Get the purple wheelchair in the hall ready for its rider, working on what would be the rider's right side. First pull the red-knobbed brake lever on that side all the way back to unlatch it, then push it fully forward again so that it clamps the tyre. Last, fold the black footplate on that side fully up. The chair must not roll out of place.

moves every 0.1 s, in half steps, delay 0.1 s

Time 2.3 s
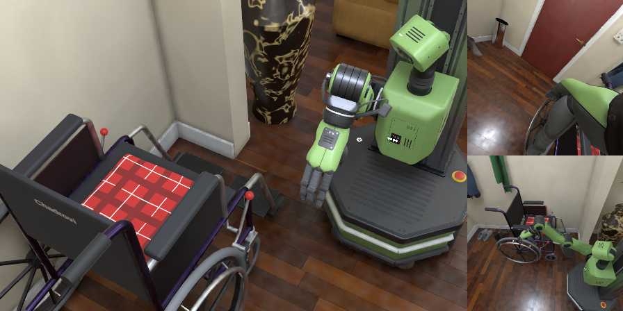C550 R534752439500600500449500414096t515488623i521606624m504606625r487607622e556759507

hold
R500498500
R500494500e500494500
R500486500e499488498
R500478500e499480498
R500472500e500472500
R500464500e500464500
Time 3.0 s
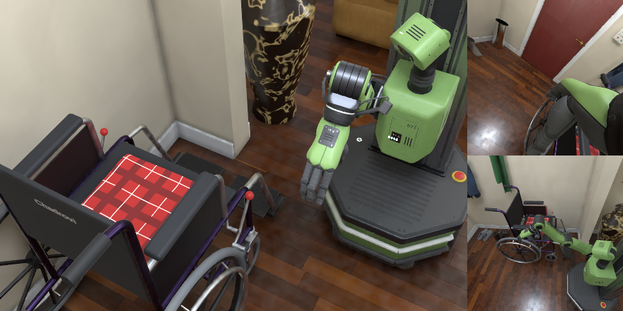C550 R534750439500600500449500414096t515488623i521606624m504606625r487607622e556756507

R500458500e500458500
R500452500e504450505
R500448500e506440511
R500442500e510436516
R501442497e508438512
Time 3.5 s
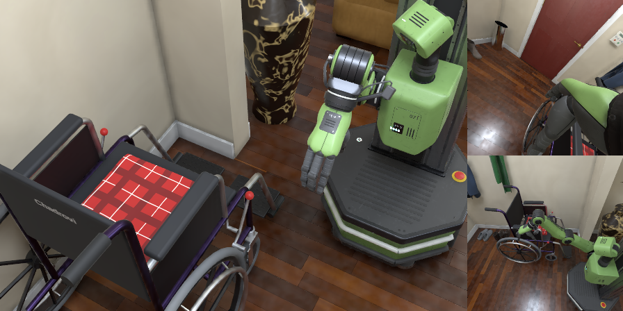C550 R534739439500600500449500414096t515488623i521606624m504606625r487607622e556744508

R501446497e504446507
R499452498e500454500
R499450498e500454500
R499450498e500454500
R499450498e500454500
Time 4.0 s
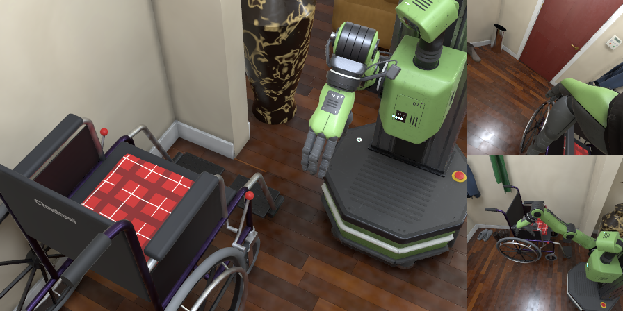C550 R534725439499600500449499414096t515488623i521606624m504606625r487607622e557730509

R499448498e501450502
R499448498e501450504
R500448500e501450504
R499452498e499454498
R499452498e499454498
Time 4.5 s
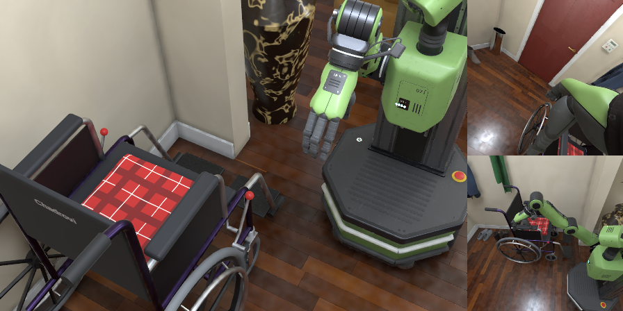C550 R534714439499600499449499414096t515488623i521606624m504606625r487607622e557718509

R499450498e500452500
R501448497e501450504
R501448497e503450503
R499452498e500454500
R499452498e499454498
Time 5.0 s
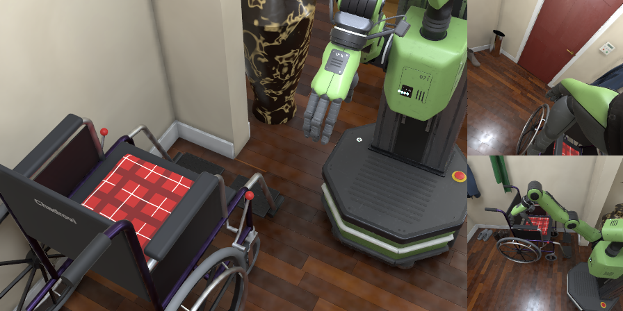C550 R534700439499600499449499414096t515488623i521606624m504606625r487607622e557705509

R499450498e500454500
R500448500e501450502
R500448500e501452502
R499450498e500452500
R499448498e501450502
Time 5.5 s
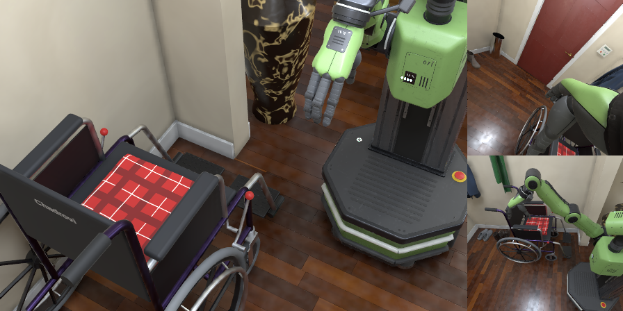C550 R534688439499600500449499414096t515488623i521606624m504606625r487607622e557693509

R499450498e501452502
R502448499e501452502
R499450498e501452502
R499450498e501452502
R499452498e500454500
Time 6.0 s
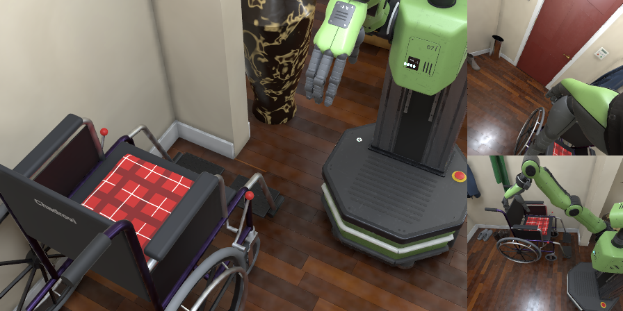C550 R534675439499600499449499414096t515488623i521606624m504606625r487607622e557680509

R500450500e500454500
R499450498e501452502
R499450498e500452500
R500450500e499454498
R500454500e496460495
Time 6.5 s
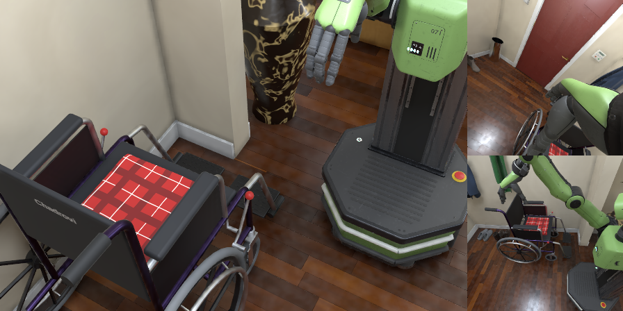C550 R534663439499600500449499414096t515488623i521606624m504606625r487607622e557668509

R499462498e491470486
R501470497e494478487
R500478500e498480494
R501482502e500484500
R501488502e500490500
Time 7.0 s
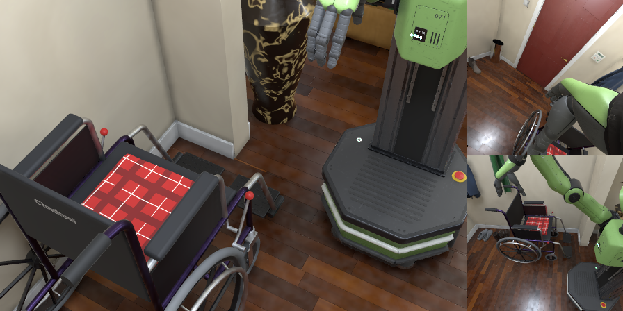C550 R534654439500600500449500414096t515488623i521606624m504606625r487607622e556660507

hold
hold
hold
hold
R485496492488498502500t500503501i500497501m500497500r500497500
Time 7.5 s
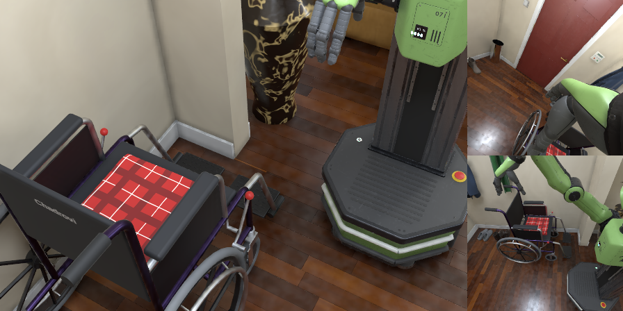C550 R534653439500600500449500414096t515488623i521606624m504606625r487607622e556659507

R469494483476498504500t500511501i500489501m500488500r500488500
R452504482470500506500t500512501i500489501m500488500r500488500
R447514488468500506500t500512500i500488500m500488500r500489500
R449520494467502509500t500511500i500489500m500488500r500488500
R447534499467502509500t500512500i500489500m500488500r500488500
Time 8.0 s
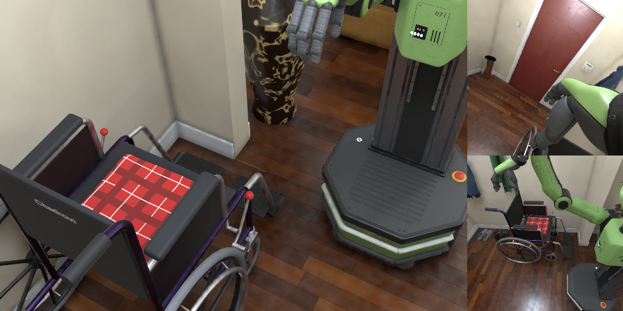C550 R525654435496597478450479416075t515502624i521592626m504592625r488593622e547674499

R445552506468504511500t500507500i500498500m500498500r500494500
R443566513468506513500t500501500i500499500m500499500
R444580521469508515500t500503500i500498500m500498500r500498500
R445596531470510517500t501514499i500490499m500493499
R452614539471510520500t500502500i500499500m500499500
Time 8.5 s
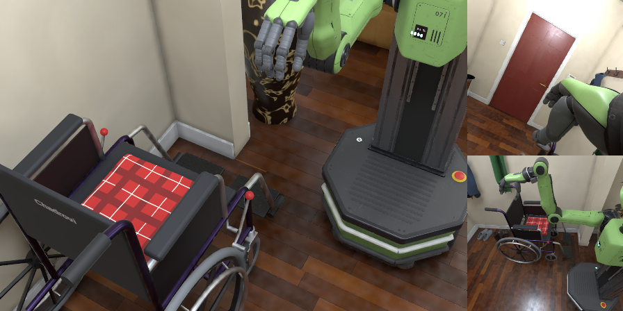C550 R510669437483586452451450429058t515511624i521584626m504584625r488583622e535706493

R459624548476510523500t500511499i500494500m500496500
R471626552480510523500t499494500i500502500m500500501
R481624555485508524500m500499500
R489624554487508525500m500501500
R494628557492506526500
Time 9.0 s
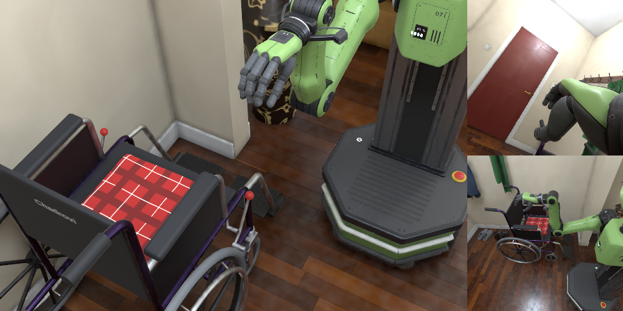C550 R501700449463569439458428444052t515514624i521580625m504581625r488582622e531751504

R501628554496504527500
R507628552499500528500
R512630549503498527500
R515632544504494524500
R515632537508492523500
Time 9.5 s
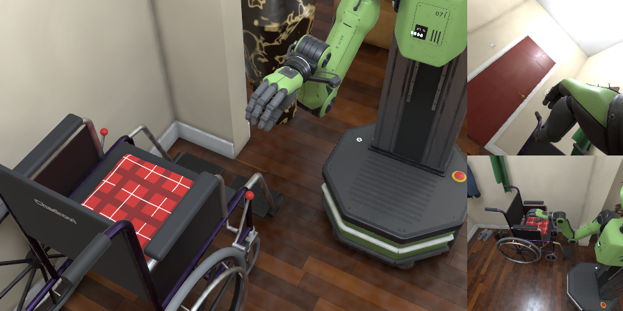C550 R502729461448558437474419447054t515512624i521581625m504581625r488582622e539786536

R513634533509490520500
R513634532510490518500
R511636532510488516500
R507636533511488513500
R504634537510488511500
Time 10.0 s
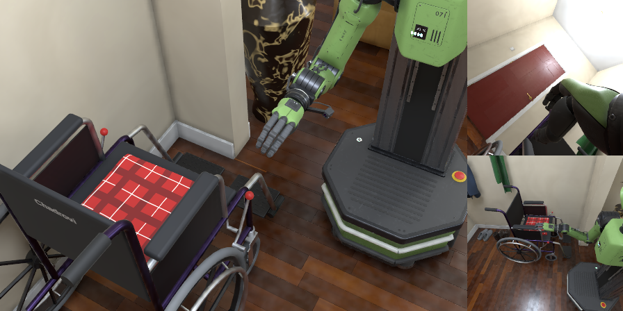C550 R505765471443553436495421439054t515512624i521581625m504581625r488582622e550796574

R501632542510488511500
R499630547510490509500
R495626553510490509500
R490622558510490509500
R486618564509492508500
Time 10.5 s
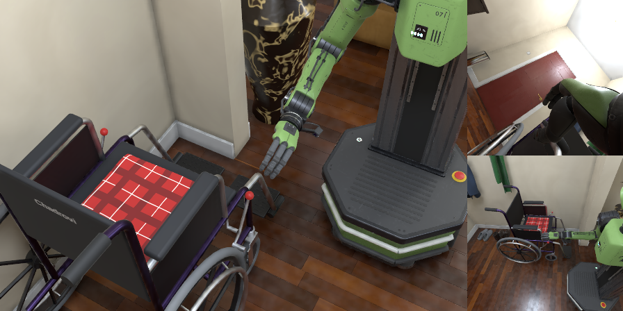C550 R505799482445553436508427433054t515512624i521581625m504581625r488582622e554793597

R483616569509492508500
R478606571508494510500
R471594569508494510500
R468576561505496509500
R472556548503498508500
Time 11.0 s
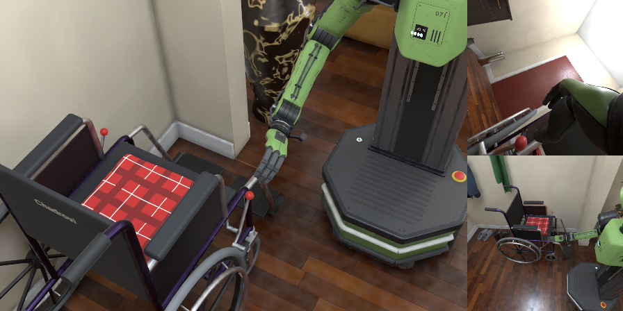C550 R499826500444553436518432429054t515512624i521581625m504581625r488582622e552788607

R481532530502500506500
R491512511503500503500
R498502501
hold
hold
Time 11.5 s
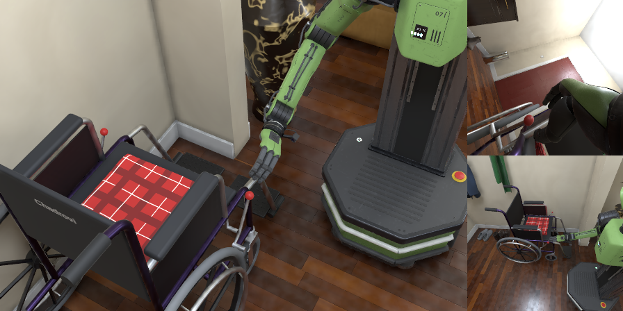C550 R496832506443552436521434428054t515512624i521581625m504581625r488582622e550787608

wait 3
R499500498
hold
hold
R499502498500500500500t500502500i500499500m500499500r500499500
R495510485497506497500t500510500i500491500m500491500r500491500
R488522470493510492500t500513500i500488500m500488500r500488500
R483532461490512491500t500512500i500488500m500488500r500488500
